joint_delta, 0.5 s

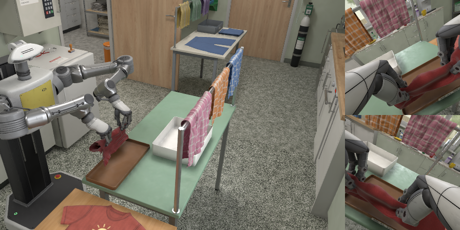R joints 99 52 -82 113 -114 70 -86, 574 -26 947, 4 18 -98, 100 -1 3, 0, tips 16 36 133, 25 50 134, 4 51 136, -12 57 130. L joints 80 65 -74 138 52 -76 100, 574 116 947, 3 -18 -98, -100 0 -3, 0, tips 16 -38 136, 26 -55 136, 9 -55 136, -11 -53 132. Torso joints 595. Base. Camera 1338 -1031 1847, -33 79 -51, 92 40 4

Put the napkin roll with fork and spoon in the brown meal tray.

R501499500500500501500500t503529488i495485493m501491495r500498499 L500501500500500501500499t505463483i494520491m497511494r500502499 B498472500
